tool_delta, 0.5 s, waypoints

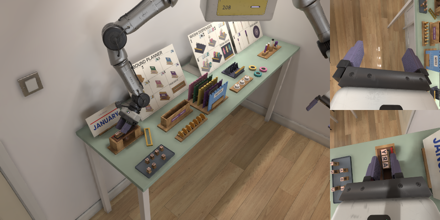R -210 923 922, -53 62 -58, -74 0 67, 27. L 630 725 798, -66 68 -32, -58 -19 79, 94. Camera 1024, 0 66 75, 100 0 0

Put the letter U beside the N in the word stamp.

R509492486500500500502 L500500500500500500500
